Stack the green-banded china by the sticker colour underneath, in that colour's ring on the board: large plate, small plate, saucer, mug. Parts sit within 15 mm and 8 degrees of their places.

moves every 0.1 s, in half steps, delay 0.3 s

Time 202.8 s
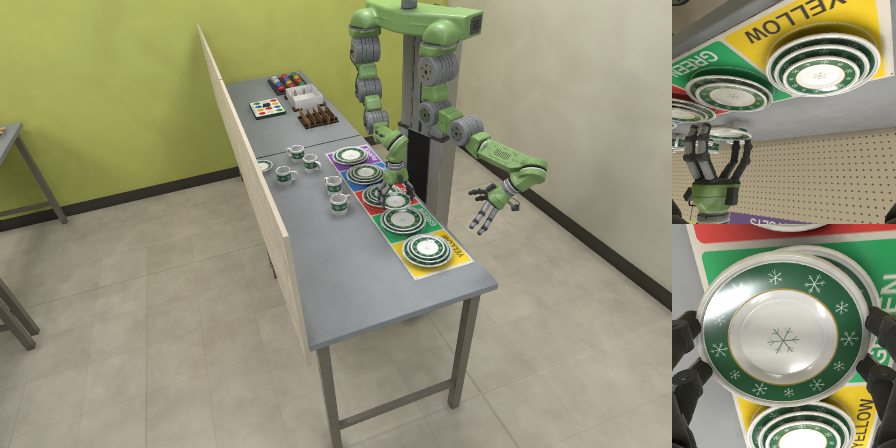C538 R550753602501600500595499532106t518438648i518560647m482560648r482439647e536699676 L609738558435574514479500402126t519601627i518398629m482398628r482602629e610684615

R500530500t500504500i501491501m501491501r501512501
R498516501t500501501i500497501m500497501r500504501
R500504503t500499500i500501500m500501500r500499500
Rt500499500i500501500m500501500r500499500
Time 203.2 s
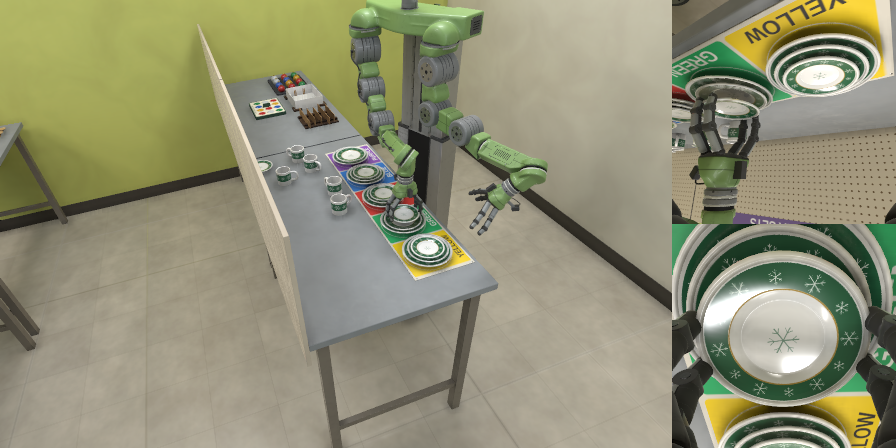C538 R554763598500600500594500533106t518438648i518560647m482560648r482439647e537699674 L609738558435574514479500402126t519601627i518398629m482398628r482602629e610684615

Rt500498500i500502500m500502500r500499500
Rt500498500i500502500m500502500r500498500
Rt500497500i500503500m500503500r500497500
Ri500502500m500503500
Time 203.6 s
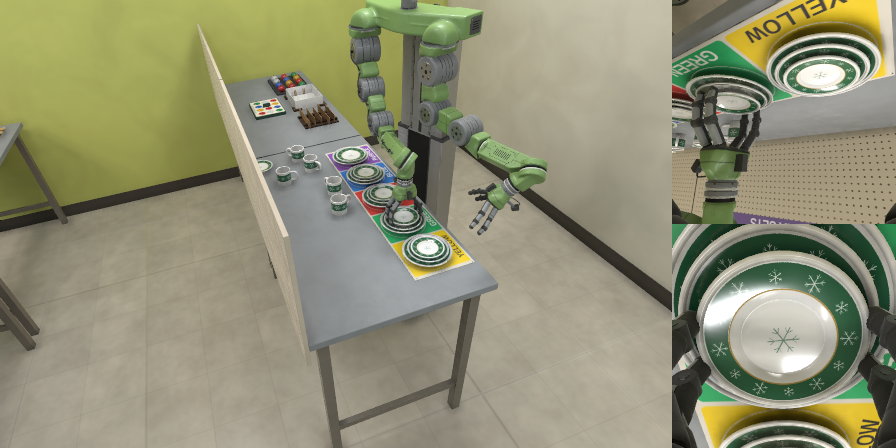C538 R554765598500600500594500533109t518436648i518562647m482562648r482437647e537699674 L609738558435574514479500402126t519601627i518398629m482398628r482602629e610684615

hold
Rr500500501
Rr500501500
Rr500501500
Rm500499500r500501500
Rr500501500
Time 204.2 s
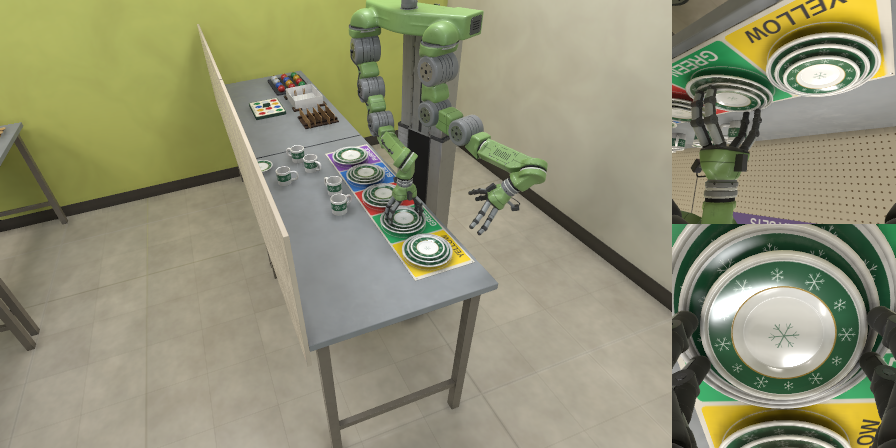C538 R554765598500600500594500533116t518433648i518565647m482566647r482435648e537699674 L609738558435574514479500402126t519601627i518398629m482398628r482602629e610684615

hold
hold
hold
Rr500501501
R498500504
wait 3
R500474503
R496448505
R487424512i500501500r500499499
R471420525503504500500t500497499i500504500m500504500r500495499
R447438543503510500500t500496499i500506500m500505500r500493499
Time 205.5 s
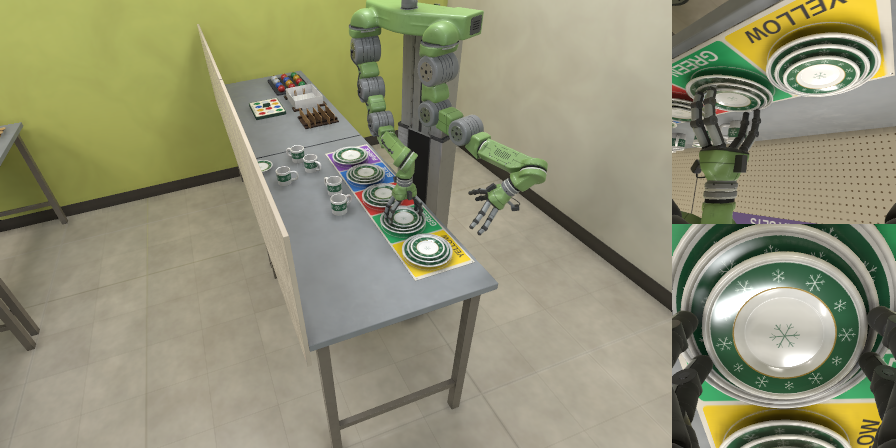C538 R553763598500600500594500533116t518433648i518565647m482566647r482436648e537699674 L609738558435574514479500402126t519601627i518398629m482398628r482602629e610684615

R424466559500514500500m500505499
R412488570500516500500
R409498572503516500500
R409502572503516500500
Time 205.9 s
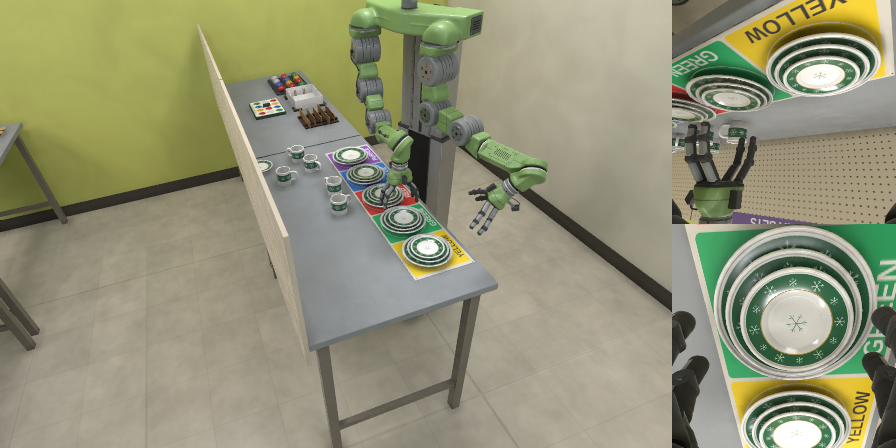C538 R545748604500600500596500529125t518430647i518570647m482570647r482430647e532701682 L609738558434574514478500402126t519601627i518398629m482398628r482602629e610684615

R410502570501516502500
R410502570501516502500
R409504572503516500500
R409504572503518500500
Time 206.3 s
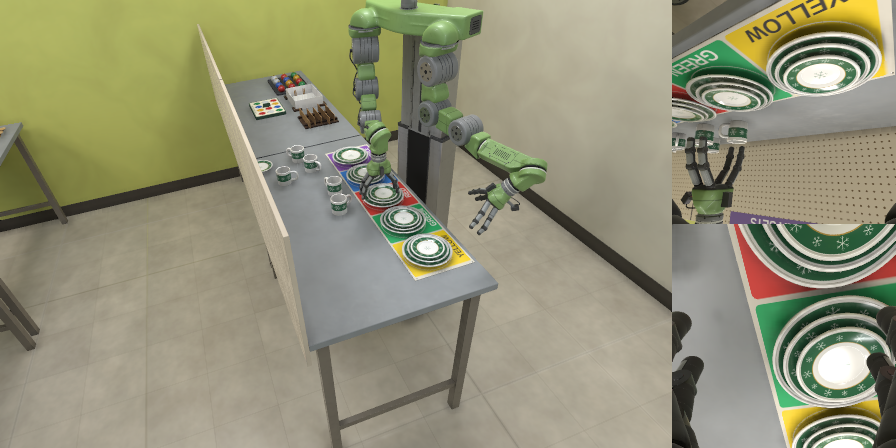C538 R526747620501600499599499517126t518429647i518571647m482571647r482429647e524706696 L609738558434574514478500402126t519601627i518398629m482398628r482602629e610684615

R409504572501518502500
R408504574502516503500
R408502574502516503500
R408502571501516502500
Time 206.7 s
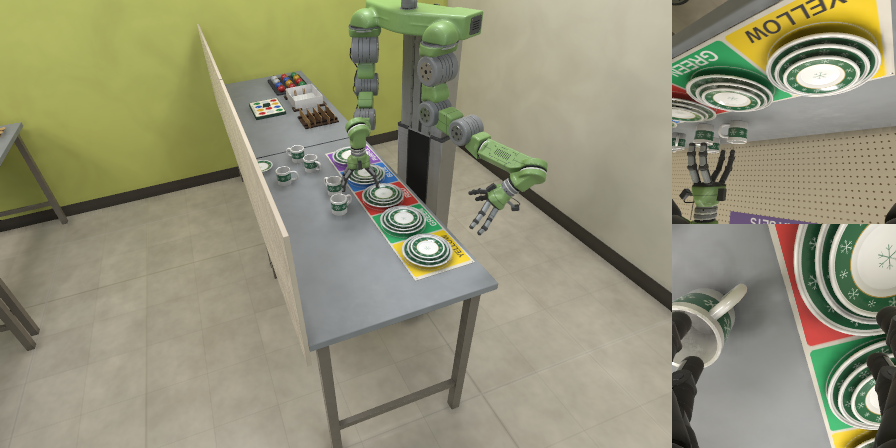C538 R509747632501600499600499506126t518429647i518571647m482572647r482429647e521708706 L609738558434574514479500402126t519601627i518398629m482398628r482602629e610684615

R408504571503516500500
R409502572503516500500
R409502572501516502500
R409502572501516502500
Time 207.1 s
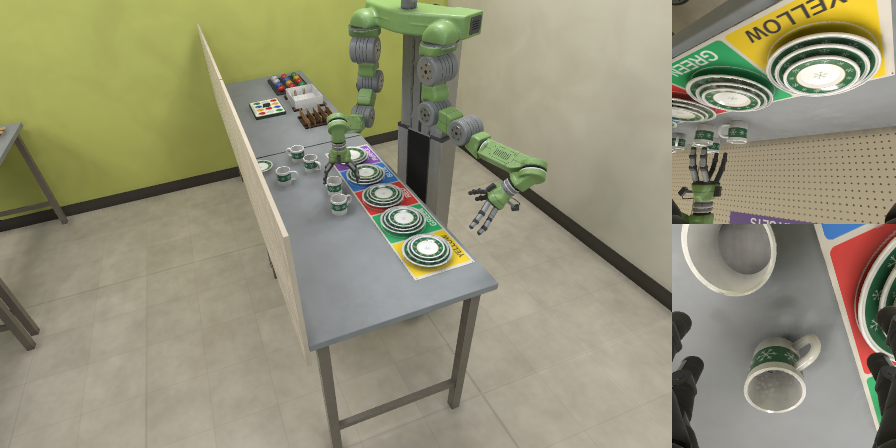C538 R490748648500600499600500494126t518429647i518571647m482572647r482429647e519709715 L609738558434574514479500402126t519601627i518398629m482398628r482602629e610684615

R409504572501516502500
R409504572501516502500
R408504571501518502500
R406502572501518502500
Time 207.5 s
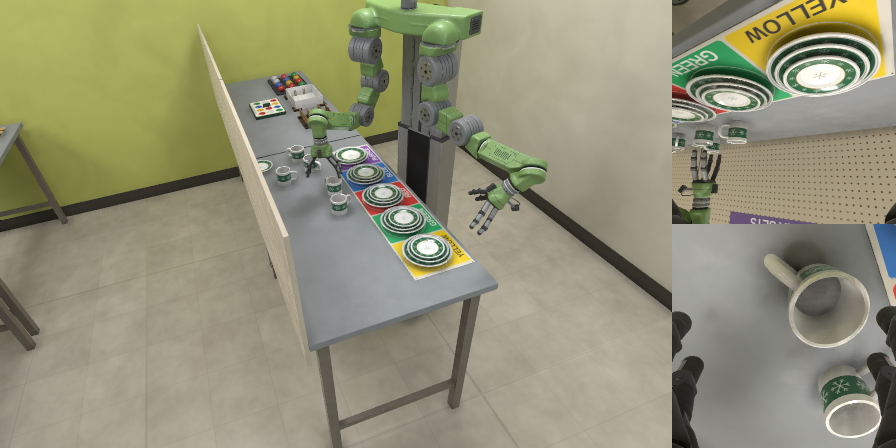C538 R470748663501600500598499482126t518429647i518571647m482572647r482429647e517708719 L609738558434574514479500402126t519601627i518398629m482398628r482602629e611684615

R408502574501516502500
R409502572502516503500
R409502572502516503500
R409502572501516502500
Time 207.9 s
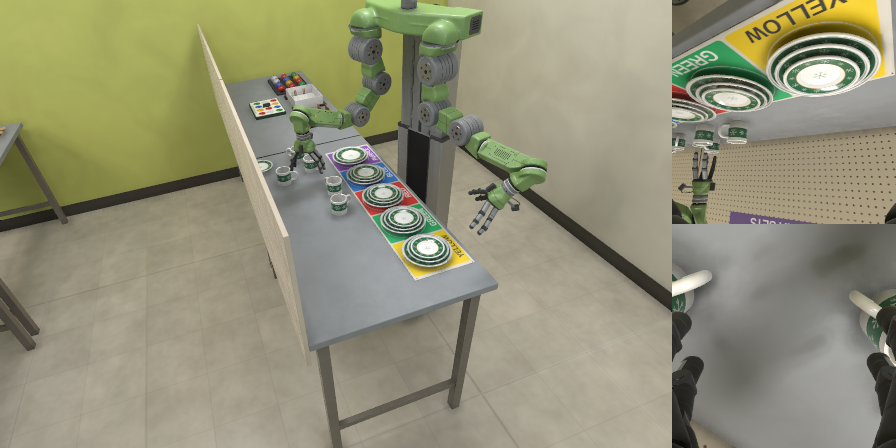C538 R449749679501600500595499469126t518429647i518571647m482572647r482429647e509707719 L609738558434574514479500402126t519601627i518398629m482398628r482602629e611684615

R409502572501516502500
R408502574501516502500
R408502574501516502500
R409502572500516503500
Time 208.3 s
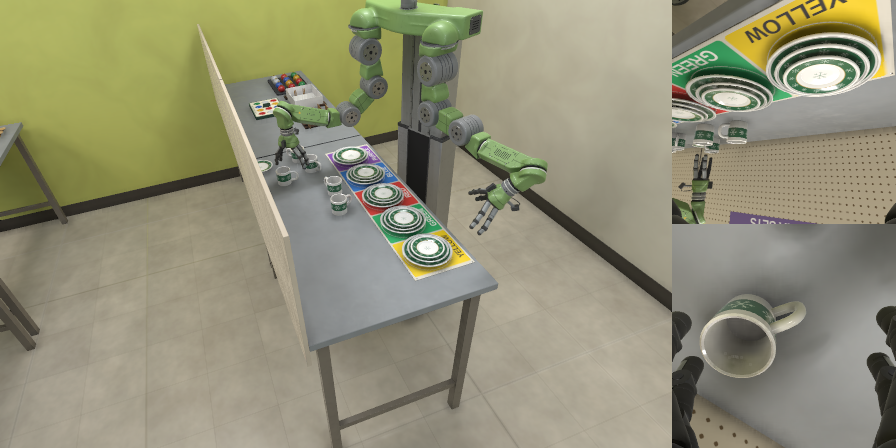C538 R429750694501600500591499458126t518429647i518571647m482572647r482429647e497705719 L609738558434574514479500402126t519601627i518398629m482398628r482602629e611684615

R409502572500516503500
R409502572501516502500
R411504571501518502500
R414514569500516503500
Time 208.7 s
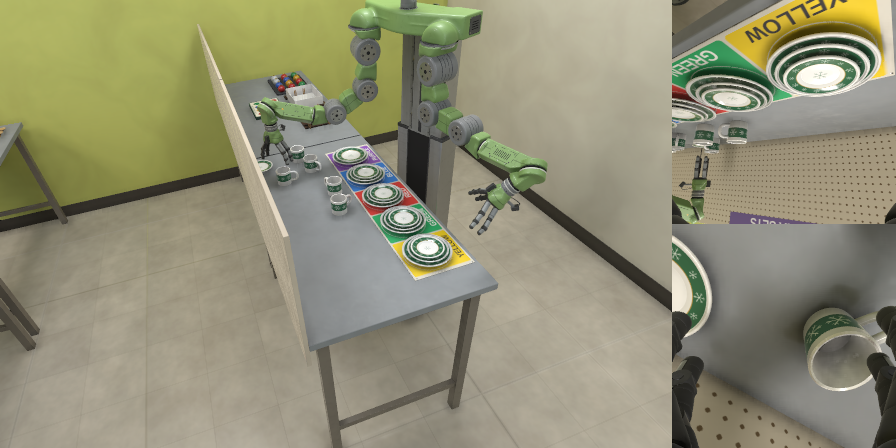C538 R412750708501600500586499449126t518429647i518571647m482572647r482429647e486703721 L609738558435574514479500402126t519601627i518398629m482398628r482602629e611684615

R424528562500514503500
R450548541
R478558518501504504500
R497540507
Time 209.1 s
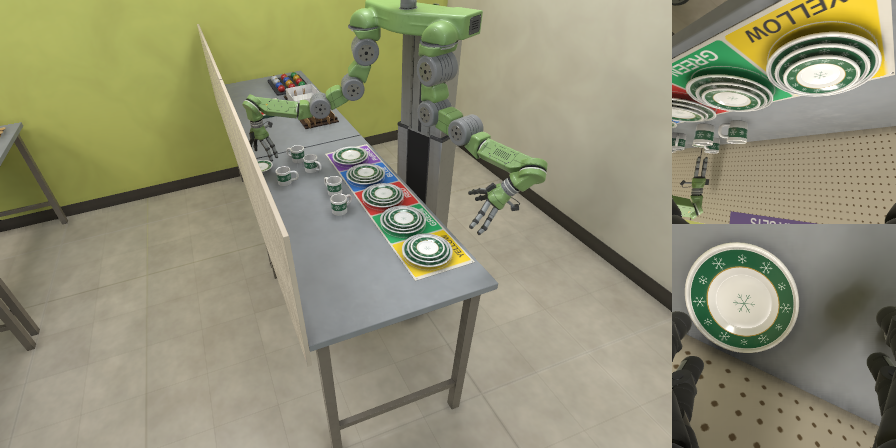C538 R391753724501600500578499438126t518429647i518571647m482572647r482429647e466693727 L608738558435574514479500402126t519601627i518398629m482398628r482602629e611684615

R501512502
hold
R501500502500500500500
R501500502
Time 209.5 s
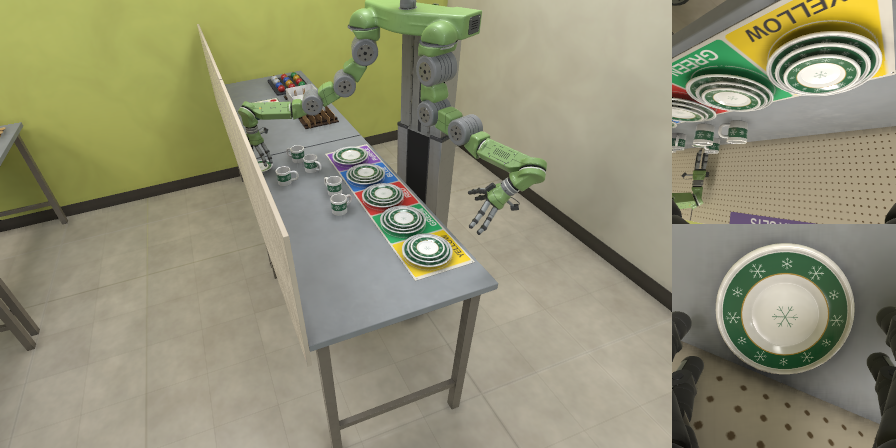C538 R387762728500600500576500436126t518429647i518571647m482572647r482429647e464693728 L608738558435574514479500402126t519601627i518398629m482398628r482602629e611684615

hold
hold
hold
hold
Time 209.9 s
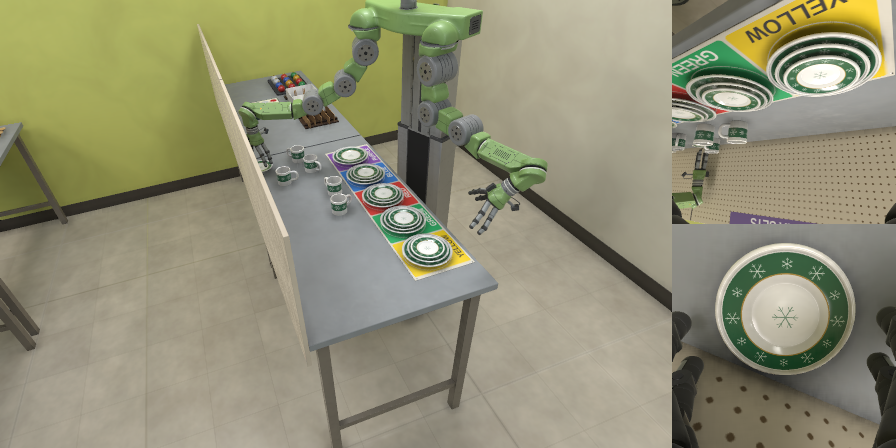C538 R387762728500600500576500435126t518429647i518571647m482572647r482429647e464693728 L609738558435574514479500402126t519601627i518398629m482398628r482602629e611684615

R503498500
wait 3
R504522502500512500500
R506544505500522500500
R505546504498520501500
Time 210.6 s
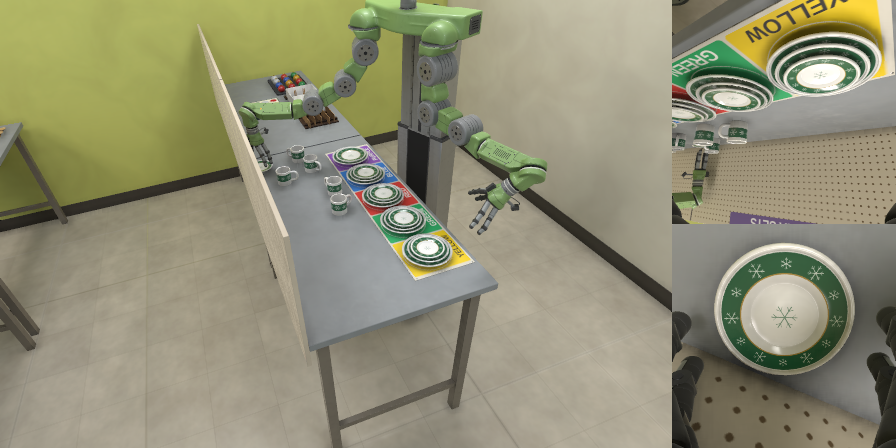C538 R387762728500600500576500435126t518429647i518571647m482572647r482429647e464693728 L608738558435574514479500402126t519601627i518398629m482398628r482602629e611684615

R501532502498512501500
R501518502500506500500
hold
hold
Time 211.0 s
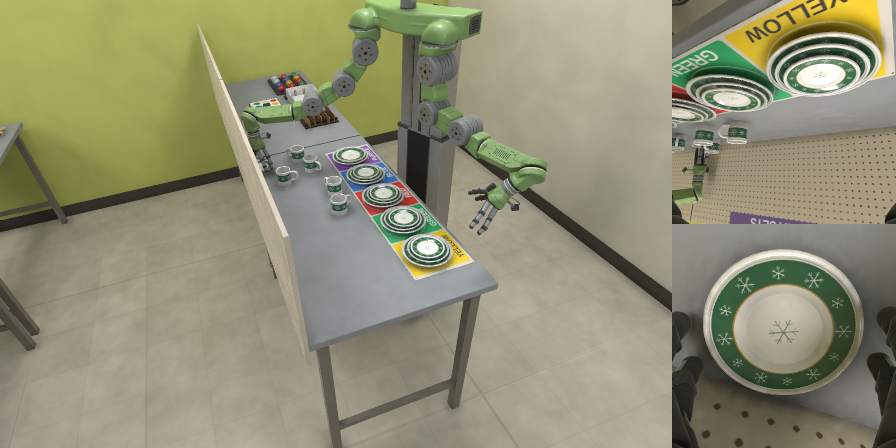C538 R387769728500600500569500427126t518429647i518571647m482572647r482429647e464694728 L608738558435574514479500402126t519601627i518398629m482398628r482602629e611684615

Rt500504500i500498500m500497500r500502500
Rt500509500i500493500m500491500r500508500
Rt500512500i500489500m500488500r500511500
Rt500509500i500490499m500488500r500510499
Rt500501500i500490499m500494500r500510499
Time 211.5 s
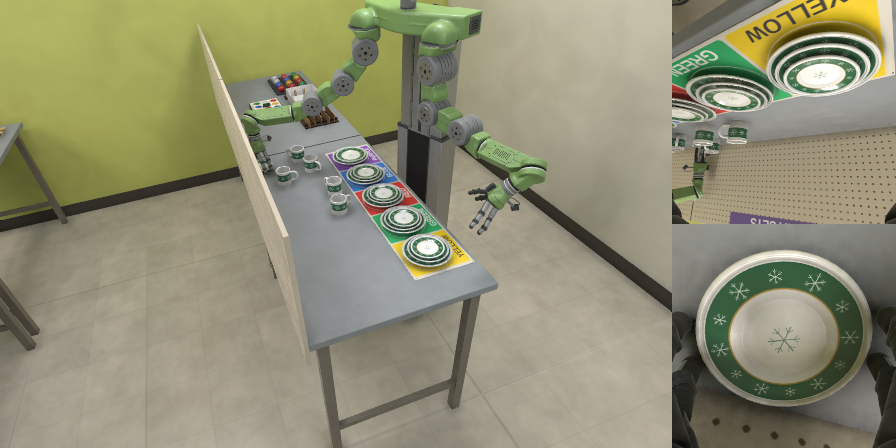C538 R387772728500600500567500425125t518430647i518571647m482571647r482429647e463694728 L609738558435574514479500402126t519601627i518398629m482398628r482602629e611684615

Rt500496501i500499501m500496501r500501501
Rt500501502i500495502m500491502r500507502
Rt500507502i500489503m500487502r500514503
Ri500487502m500485502r500516502
